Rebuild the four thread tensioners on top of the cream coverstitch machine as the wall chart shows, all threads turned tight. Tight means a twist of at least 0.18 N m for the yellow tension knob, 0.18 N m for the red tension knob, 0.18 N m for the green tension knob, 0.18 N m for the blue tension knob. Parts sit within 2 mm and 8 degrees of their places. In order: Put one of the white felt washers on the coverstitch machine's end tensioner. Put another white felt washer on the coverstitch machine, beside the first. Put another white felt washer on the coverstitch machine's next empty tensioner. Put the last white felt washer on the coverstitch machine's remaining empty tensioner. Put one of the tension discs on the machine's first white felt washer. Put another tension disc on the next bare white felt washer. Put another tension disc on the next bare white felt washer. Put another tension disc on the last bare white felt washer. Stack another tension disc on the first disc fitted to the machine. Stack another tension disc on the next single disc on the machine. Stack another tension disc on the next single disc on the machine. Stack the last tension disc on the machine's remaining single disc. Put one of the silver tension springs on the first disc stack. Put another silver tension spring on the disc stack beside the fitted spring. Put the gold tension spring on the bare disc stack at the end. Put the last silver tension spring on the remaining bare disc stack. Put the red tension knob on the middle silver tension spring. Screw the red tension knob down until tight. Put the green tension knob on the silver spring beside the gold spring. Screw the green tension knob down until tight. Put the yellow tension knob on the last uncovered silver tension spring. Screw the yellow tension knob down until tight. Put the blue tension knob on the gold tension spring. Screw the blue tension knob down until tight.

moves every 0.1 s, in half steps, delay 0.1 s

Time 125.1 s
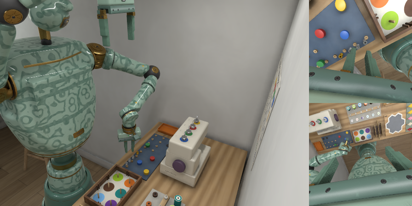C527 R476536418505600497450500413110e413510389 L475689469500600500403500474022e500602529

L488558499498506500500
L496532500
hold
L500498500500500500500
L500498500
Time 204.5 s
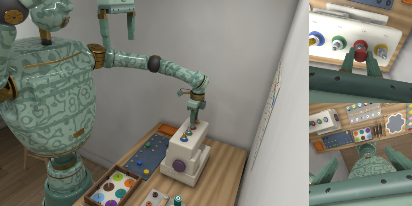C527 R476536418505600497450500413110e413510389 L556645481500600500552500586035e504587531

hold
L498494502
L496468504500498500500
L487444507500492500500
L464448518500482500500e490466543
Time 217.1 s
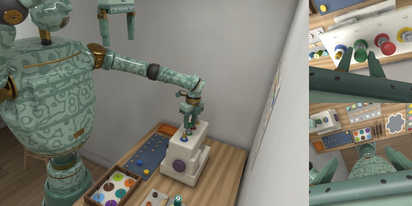C527 R476536418505600497450500413110e413510389 L549644468500600500572500569035e504594524

L500498500500392500500
L498500500500392502500
L498498500500390502500
L498498502500390502500
L500500502500392500500
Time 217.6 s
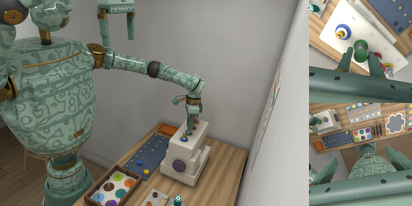C527 R476536418505600497450500413110e413510389 L549644468500600500491500600035e504592524

L500498500500394500500
L498498500500392502500
L498498500500390502500
L500500500500390502500
L500498500500392500500
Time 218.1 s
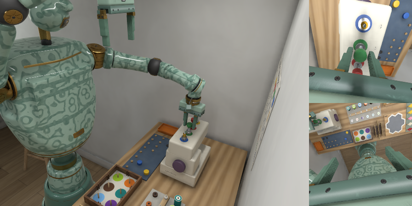C527 R476536418505600497450500413110e413510389 L549644468500600500412500547035e505588525

L498498500500392500500
L498500500500392502500e502482502
L500500500500392502500
L500498502500392502500
L498498500500392500500
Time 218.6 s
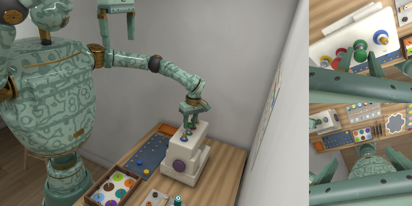C527 R475536418505600497450500413110e413510389 L549644468500600500412500452035e506584525

L498498500500392500500
L498500500498394500500
L500498502498392502500
L500498502500392502500
L500500500500392502500
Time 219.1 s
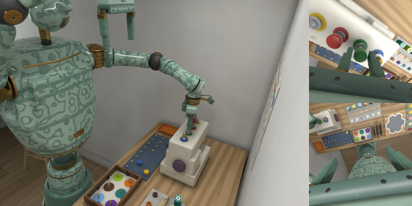C527 R476536418505600497450500413110e413510389 L549644468500600500492500400035e506581526

L498500498500392500500
L498498500500392500500
L500498502500392500500
L500500502500398502500
L498498500498436500500
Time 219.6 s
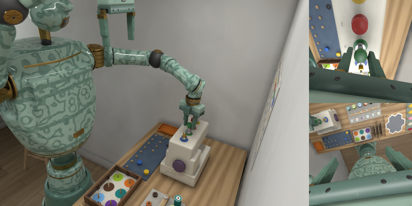C527 R475536418505600497450500413110e413510389 L549644469500600500579500439035e506578525

L498498500500476500500
L500498502500496500500
L500500500
hold
hold
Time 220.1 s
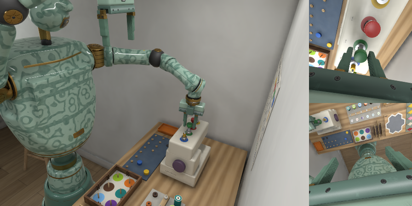C527 R476536418505600497450500413110e413510389 L549644469500600500593500464035e506577525

hold
L498498500500500500482
hold
hold
hold
L498498502500524500500e500496500
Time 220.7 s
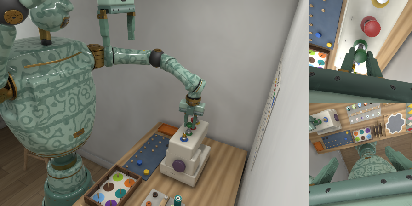C527 R476536417505600497450500413110e413510389 L549644468500600500593500464027e506577525

L498498502500568500500
L498498500500600498500
L498498500500610498500
L498498500500608498500
L498498500500608498500
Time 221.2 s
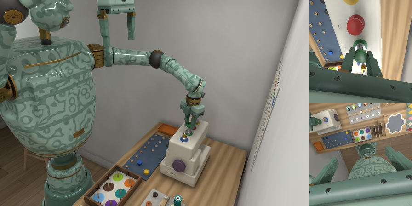C527 R476536417505600497450500413110e413510389 L549644468500600500554500416027e506579525

L498498500500610498500
L498498500500610498500
L498498500500610498500
L498498500500610498500
L498498500500610498500
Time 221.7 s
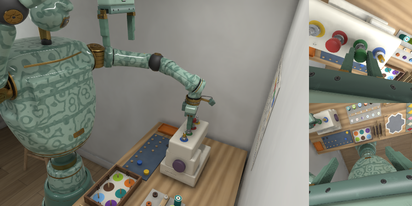C527 R476536418505600497450500413110e413510389 L549644468500600500459500409027e506583525

L498498500500610498500
L498498500500610498500
L498498500498610498500e500506502
L498498500498612498500
L498498500500610498500
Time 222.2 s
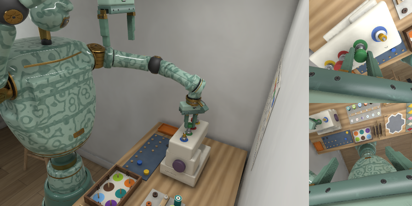C527 R476536418505600497450500413110e413510389 L549644468500600500401500486027e505586525

L498498500500610498500
L498498500500610498500
L498498500498608496500
L498498500498610496500
L498498500498610498500
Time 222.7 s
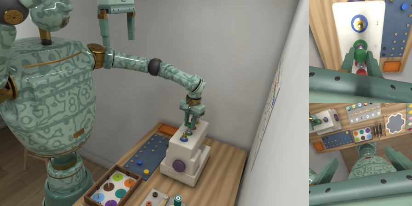C527 R476536418505600497450500413110e413510389 L549644468499600500436499576027e505589525

L498498500498610498500
L498496500498610498500
L498496500498612498500
L498496500498612498500
L498496500498610498500
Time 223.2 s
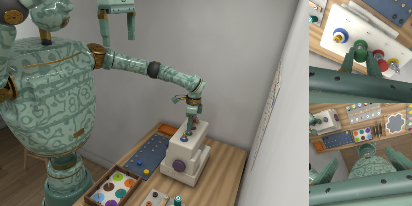C527 R476536417505600497450500413110e413510389 L549644468500600501531499595027e504593524

L498496500498610498500
L498496500498608498500
L498496500498586498500
L498496500500544498500
L498496500500512500500
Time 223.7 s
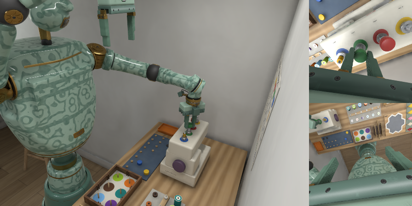C527 R476536418505600497450500413110e413510389 L549645468500600500595500531027e503597523

hold
hold
L498496500500500500510
L498496500500500500509
hold
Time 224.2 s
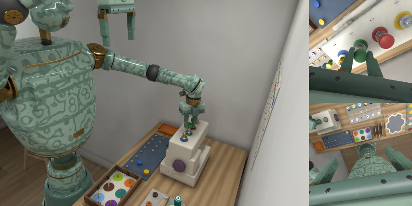C527 R476536418505600497450500413110e413510389 L549644468500600500597500526037e503597523

hold
L500500502500476500500
L500500500500432500500
L500498500500402500500
L500498500500390502500
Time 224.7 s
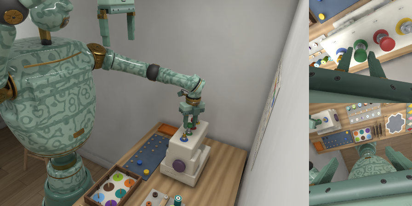C527 R476536418505600497450500413110e413510389 L549644468500600500589500546036e503596524

L498500502500390502500
L498500500500388500500
L498500500500390500500
L500498500500390502500
L500498500500390502500
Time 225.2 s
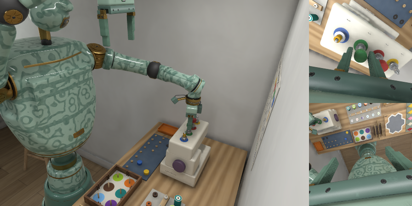C527 R476536418505600497450500413110e413510389 L549644468501600500509500600036e504593525

L498498500500390502500
L498498500500390500500
L500500502500390500500
L500498502500390502500e504480502
L498498500498392502500
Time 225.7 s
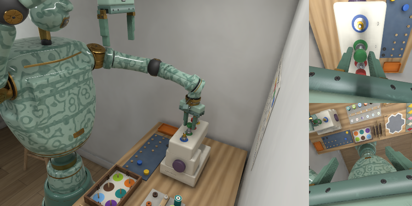C527 R476536418505600497450500413110e413510389 L549644468501600500420500560036e505589525

L498498500500392500500
L498500500500390502500
L500498500500390502500
L500500500500390502500
L500498500500390500500
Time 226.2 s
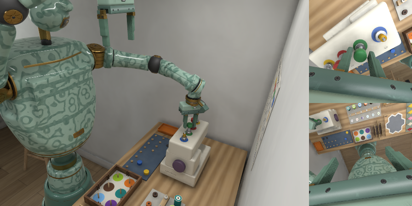C527 R476536418505600497450500413110e413510389 L549644469500600500406500465036e505585525

L498498500500390500500
L498498500500390502500
L498500502498390502500
L500498500498390500500
L500498500500390500500
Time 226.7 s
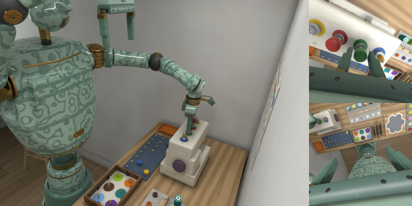C527 R476536418505600497450500413110e413510389 L549644468500600500479500402036e506582526

L498500500500390502500
L498500500500390502500
L500498502500390502500
L500498500500388500500e500478500
L498500502500414500500
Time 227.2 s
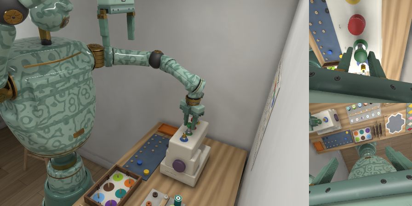C527 R476536418505600497450500413110e413510389 L549644468500600500572500431036e506578525

L498498500500458500500
hold
hold
L500500500500500500500
hold
L498498500500500500481
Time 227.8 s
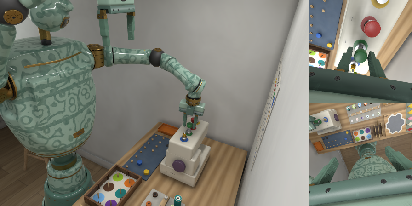C527 R476536418505600497450500413110e413510389 L549644468500600500593500464036e506576525

hold
hold
hold
L498498502500524500500
L498498502500568500500
